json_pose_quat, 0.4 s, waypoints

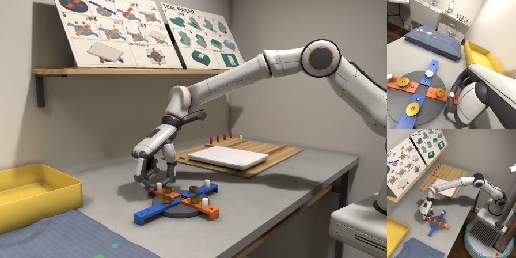R 497 556 22, -16 -1 -99, 0 100 -1, 0, tips 25 51 154, 26 81 156, 9 64 89, -14 61 79, -32 60 72. Base. Camera -278 972 358, 81 -56 -18, -57 -82 0
{"arm": {"position": [0.497, 0.556, 0.022], "rotation": [0.082, -0.001, -0.997, 0.003], "gripper": 0.000, "thumb": [0.025, 0.051, 0.154], "index": [0.026, 0.081, 0.156], "middle": [0.009, 0.064, 0.089], "ring": [-0.014, 0.061, 0.079], "little": [-0.032, 0.060, 0.072]}, "base": [0.000, 0.000, 0.000]}

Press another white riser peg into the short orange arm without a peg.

{"arm": {"position": [0.497, 0.556, 0.021], "rotation": [0.083, 0.000, -0.997, 0.005], "gripper": 0.004, "thumb": [0.025, 0.047, 0.154], "index": [0.026, 0.084, 0.156], "ring": [-0.014, 0.061, 0.080], "little": [-0.031, 0.060, 0.072]}}
